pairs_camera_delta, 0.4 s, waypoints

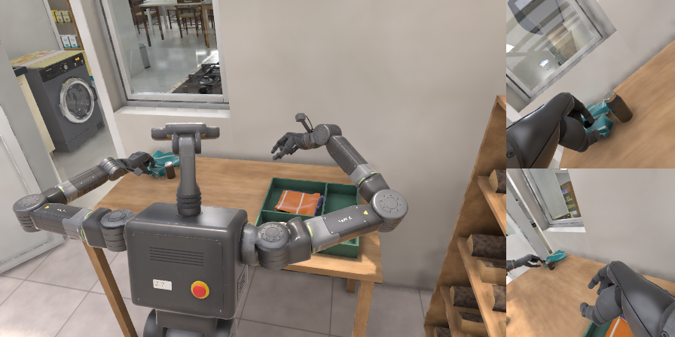R 79 -53 1265, -72 61 32, -8 -53 85, 17, tips 15 24 124, 15 70 125, 7 43 74, -10 40 66, -21 39 59. L -445 2 1528, 25 46 85, -30 87 -38, 4, tips 15 -33 124, 16 -62 125, 6 -43 74, -10 -40 65, -21 -39 59. Base. Camera 1605, -6 -84 -53

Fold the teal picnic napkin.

R: position x=+0 y=+0 z=+0 rotation rx=+0.0 ry=-0.1 rz=-0.1 grip=-1 thumb thumb_x=+0 thumb_y=+0 thumb_z=+0 index index_x=+0 index_y=+0 index_z=+0 middle middle_x=+0 middle_y=+0 middle_z=+0 ring ring_x=+0 ring_y=+0 ring_z=+0 little little_x=+1 little_y=+0 little_z=+0 | L: position x=+9 y=+11 z=+21 rotation rx=+2.8 ry=-0.1 rz=-1.7 grip=+4 thumb thumb_x=+0 thumb_y=+3 thumb_z=+1 index index_x=+0 index_y=-1 index_z=+1 middle middle_x=+0 middle_y=+0 middle_z=+1 ring ring_x=+0 ring_y=+0 ring_z=+1 little little_x=+0 little_y=+0 little_z=+1 | base forward=+0 left=+0 turn_left=+0.0
